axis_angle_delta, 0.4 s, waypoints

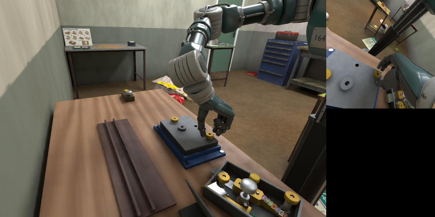R 439 43 69, 0 2 -100, -99 -16 0, 31, tips 15 24 124, 24 69 125, 6 70 126, -10 40 66, -21 39 60. Base. Camera 667 450 361, -17 -88 -45, -98 17 4

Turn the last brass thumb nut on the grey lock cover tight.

position: 0.0 -0.1 -0.4; rotation: -0.01 -0.02 1.00 51.2; gripper: 3.1; thumb: -0.1 0.0 0.0; index: 0.0 -0.1 0.0; middle: 0.0 -0.1 -0.1; ring: 0.0 0.0 0.0; little: 0.0 0.0 0.0
base: 0.0 0.0 0.0
